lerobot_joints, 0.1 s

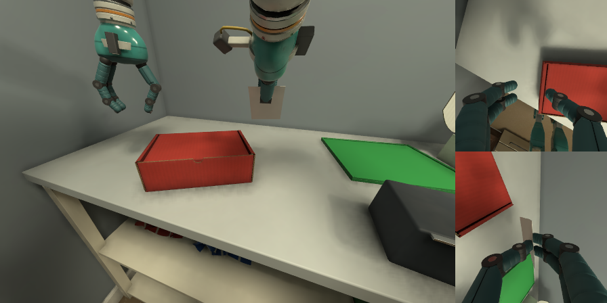R joints 134 33 -126 115 -125 65 -44, 545 -81 1029, 79 -18 -58, 56 -14 81, 0, tips 0 -4 143, 12 6 146, -12 8 146. L joints 120 47 -123 73 -57 69 -46, 567 222 991, 2 11 -99, 15 -98 -10, 45, tips 0 32 145, 12 -30 146, -12 -30 146. Torso joints 482. Base. Head 0 28. Camera 202 2 1064, 88 0 -47, 0 -100 0
{"right_j1.pos": 133.5, "right_j2.pos": 33.3, "right_j3.pos": -125.8, "right_j4.pos": 114.9, "right_j5.pos": -124.7, "right_j6.pos": 65.2, "right_j7.pos": -44.0, "right_grip.pos": 0, "right_thumb_x.pos": 0.0, "right_thumb_y.pos": -3.8, "right_thumb_z.pos": 143.1, "right_index_x.pos": 11.5, "right_index_y.pos": 6.4, "right_index_z.pos": 145.9, "right_middle_x.pos": -11.5, "right_middle_y.pos": 7.6, "right_middle_z.pos": 145.6, "left_j1.pos": 119.6, "left_j2.pos": 47.0, "left_j3.pos": -122.5, "left_j4.pos": 73.5, "left_j5.pos": -57.1, "left_j6.pos": 68.6, "left_j7.pos": -46.1, "left_grip.pos": 35, "left_thumb_x.pos": 0.0, "left_thumb_y.pos": 31.6, "left_thumb_z.pos": 145.4, "left_index_x.pos": 11.5, "left_index_y.pos": -30.1, "left_index_z.pos": 146.5, "left_middle_x.pos": -11.5, "left_middle_y.pos": -30.2, "left_middle_z.pos": 146.5, "t1.pos": 481.6, "forward.pos": 0.0, "left.pos": 0.0, "turn_left.pos": 0.0, "pan.pos": 0.0, "tilt.pos": 28.1}

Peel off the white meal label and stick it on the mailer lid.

{"right_j1.pos": 133.5, "right_j2.pos": 33.2, "right_j3.pos": -125.8, "right_j4.pos": 114.9, "right_j5.pos": -124.8, "right_j6.pos": 65.2, "right_j7.pos": -44.0, "right_grip.pos": 0, "right_thumb_x.pos": 0.0, "right_thumb_y.pos": 19.6, "right_thumb_z.pos": 127.7, "right_index_x.pos": 11.5, "right_index_y.pos": -19.6, "right_index_z.pos": 129.9, "right_middle_x.pos": -11.5, "right_middle_y.pos": -15.9, "right_middle_z.pos": 132.1, "left_j1.pos": 119.5, "left_j2.pos": 47.0, "left_j3.pos": -122.6, "left_j4.pos": 73.5, "left_j5.pos": -57.1, "left_j6.pos": 68.6, "left_j7.pos": -46.1, "left_grip.pos": 35, "left_thumb_x.pos": 0.0, "left_thumb_y.pos": 31.6, "left_thumb_z.pos": 145.8, "left_index_x.pos": 11.5, "left_index_y.pos": -30.2, "left_index_z.pos": 146.4, "left_middle_x.pos": -11.5, "left_middle_y.pos": -30.3, "left_middle_z.pos": 146.4, "t1.pos": 481.7, "forward.pos": -0.7, "left.pos": 0.0, "turn_left.pos": 0.0, "pan.pos": -0.1, "tilt.pos": 28.1}
